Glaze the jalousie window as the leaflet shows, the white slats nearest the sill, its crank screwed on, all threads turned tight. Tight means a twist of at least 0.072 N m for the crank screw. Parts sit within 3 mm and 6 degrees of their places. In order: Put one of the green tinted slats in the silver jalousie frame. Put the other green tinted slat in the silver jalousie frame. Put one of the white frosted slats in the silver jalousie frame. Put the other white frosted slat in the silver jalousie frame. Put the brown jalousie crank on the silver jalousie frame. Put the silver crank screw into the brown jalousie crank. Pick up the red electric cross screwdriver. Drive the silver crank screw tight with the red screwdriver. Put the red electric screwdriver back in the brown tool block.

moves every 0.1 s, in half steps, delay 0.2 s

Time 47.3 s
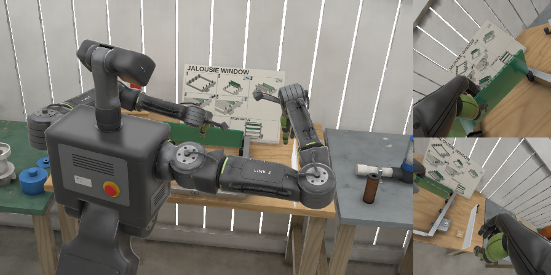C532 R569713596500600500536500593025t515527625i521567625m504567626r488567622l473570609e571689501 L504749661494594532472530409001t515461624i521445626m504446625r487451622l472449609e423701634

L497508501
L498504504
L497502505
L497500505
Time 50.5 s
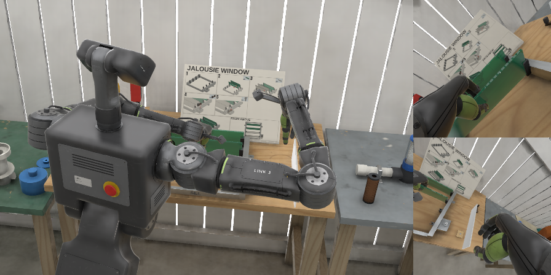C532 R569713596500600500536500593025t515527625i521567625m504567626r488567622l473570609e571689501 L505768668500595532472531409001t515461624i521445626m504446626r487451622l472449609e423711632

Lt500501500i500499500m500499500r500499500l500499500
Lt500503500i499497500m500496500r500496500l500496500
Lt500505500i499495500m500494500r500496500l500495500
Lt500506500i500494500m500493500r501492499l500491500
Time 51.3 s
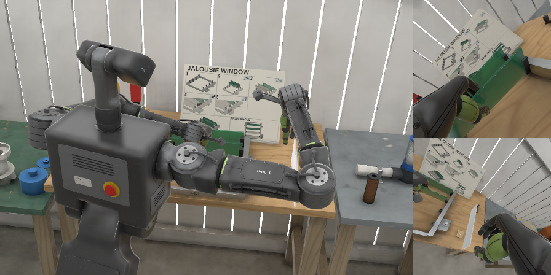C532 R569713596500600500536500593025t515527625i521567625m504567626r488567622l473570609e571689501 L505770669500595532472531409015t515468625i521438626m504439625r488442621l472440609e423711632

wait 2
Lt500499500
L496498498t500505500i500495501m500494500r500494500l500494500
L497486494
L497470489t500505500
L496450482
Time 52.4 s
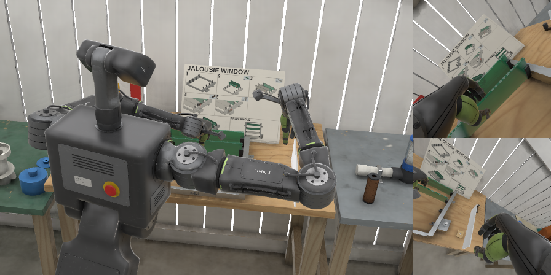C532 R569713596500600500536500593025t515527625i521567625m504567626r488567622l473570609e571689501 L504759665500595532472531409025t515473624i521433626m504432625r488432622l472430609e421707634

L394468539488510501500t500502500e379472524
L389484548487512502500e375482513
L388494549487512502500e381482503
L390496550488510501500
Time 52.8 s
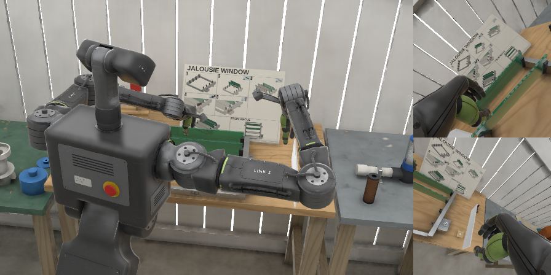C532 R569713596500600500536500593025t515527625i521567625m504567626r488567622l473570609e571689501 L487748669501596526467525409029t515475624i521431626m504431625r488430622l472429609e401698640

L389498552488510501500
L391496553490512502500
L391500553489512503500e412488474
Re500498500 L391500551487510502500e422484472
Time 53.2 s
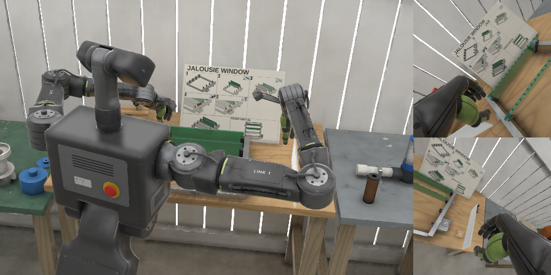C532 R569713596500600500536500593025t515527625i521567625m504567626r488567622l473570609e571689501 L463747680502598518459517411030t515475624i521430626m504430625r488430622l472429609e376696639

L391500551488510501500e431486472
L392504549490510502500
L401498547490510502500
L412504542492508502500
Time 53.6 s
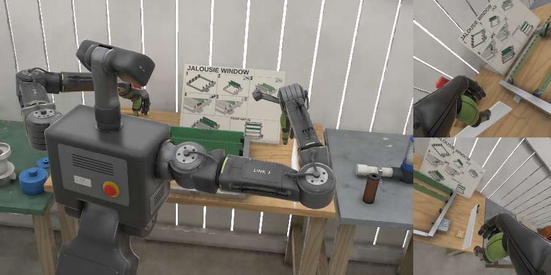C532 R569713596500600500536500593025t515527625i521567625m504567626r488567622l473570609e571690501 L440747692501600509451508413030t515475624i521430626m504430625r488430622l472429609e358693633

L428510534493508501500
L440514527495506502500
L452520522496504503500
L471526512497504501500
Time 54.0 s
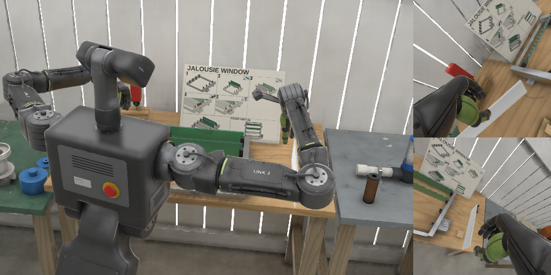C532 R568713596500600500536500593025t515527625i521567625m504567626r488567622l473570609e571690501 L421748701501600502445502417030t515475624i521430626m504430625r488430622l472429609e350694629

L490528502
L499518497
L501508498e502492501
Le502492501
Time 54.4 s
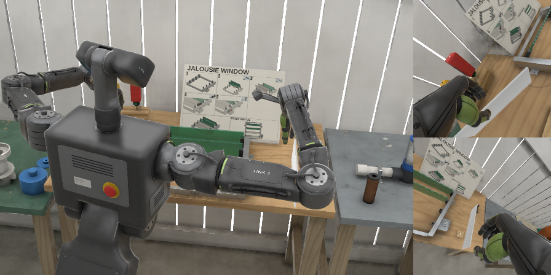C532 R568713596500600500536500593025t515527625i521567625m504567626r488567622l473570609e571690501 L414753704500600500443500418030t515475624i521430626m504430625r488430622l472429609e350696628

hold
hold
L499500497
L499504497t500494500i500506500m500505500r500505500l500505500
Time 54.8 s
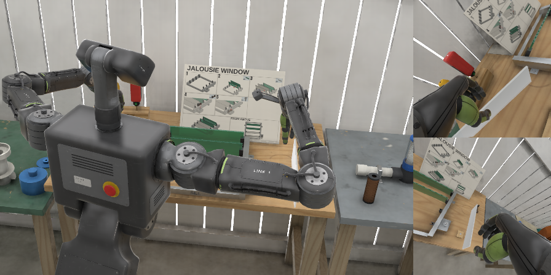C532 R568713596500600500536500593025t515527625i521567625m504567626r488567622l473570609e571689501 L415754704500600500443500418030t515475624i521430626m504430625r488430622l472429609e350695628

L502520501
L504538505t500495500m500505500r500505500l500505500
L505550503t500495499i500504499m500502499
L503552499t500499500i500501500m500502500
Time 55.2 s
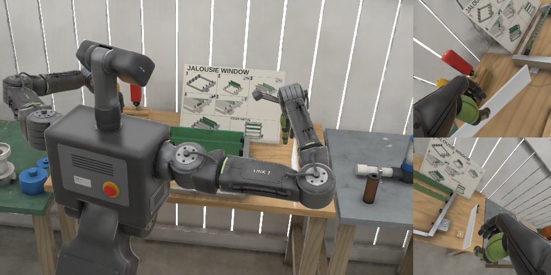C532 R568713596500600500536500593025t515527625i521567625m504567626r488567622l473570609e571689501 L415757704500600500443500418020t515471624i521435626m504435626r488434622l472433609e350696629

L498548499
L498540499t500502500
L499524497t500501500
L499508497
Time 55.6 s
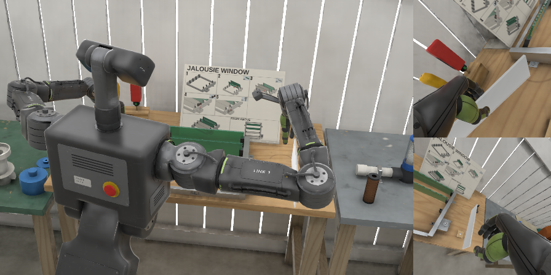C532 R568713596500600500536500593025t515527625i521567625m504567626r488567622l473570609e571689501 L416768705500600500443500418017t515469624i521437626m504437625r488436622l472434609e353701630

hold
Lt500496501i500507500m500505500r500505500l500506500
Lt500496500
Lt500495500i500507499m500506500r500506500l500506500
Lt500494499i500508499m500506499r500506500l500506500
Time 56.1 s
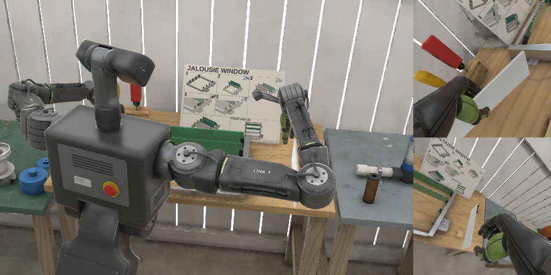C532 R568713596500600500536500593025t515527625i521567625m504567626r488567622l473570609e571689501 L416770705500600500443500418016t515469624i521438626m504438626r488437622l472435609e353702630

Lt500495500m500505500r500506500l500506500
Lt500501500i500501500m500505500r500506500l501506500
Lt500498499i500503499m499500500r500507500l501506500
Lt501490497i500506498m500501499
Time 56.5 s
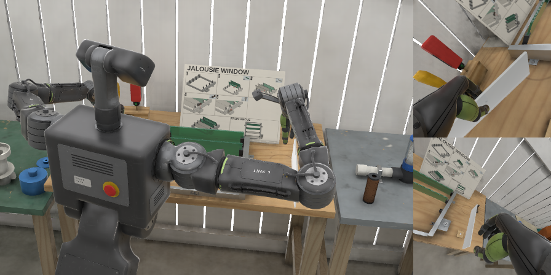C532 R568713596500600500536500593025t515527625i521567625m504567626r488567622l473570609e571689501 L416770705500600500443500418004t515465625i521446626m504446625r488445622l472444609e353702630

Lt502481493i500510496m500502498
Lt502477491i499513495m500504498
Lt502479492r501503498
Li498515494m500504498r501505498l500501500
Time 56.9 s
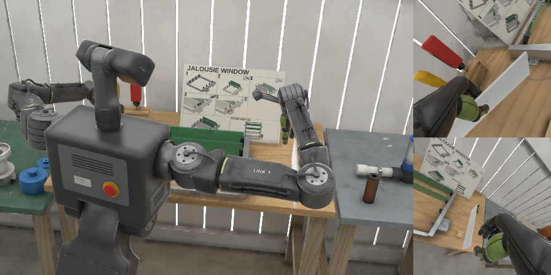C532 R568713596500600500536500593025t515527625i521567625m504567626r488567622l473570609e571689501 L416770705500600500443500418002t515463624i521446626m504447625r487451622l473449610e353702630

hold
Lr500503498
hold
hold
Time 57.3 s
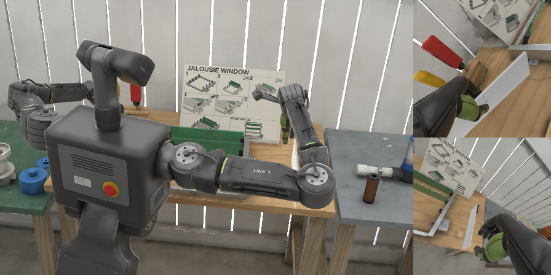C532 R568713596500600500536500593025t515527625i521567625m504567626r488567622l473570609e571689501 L416770705500600500443500418000t516462624i520446626m504448624r488451622l473450610e353702630

hold
L500500500
hold
L501500498
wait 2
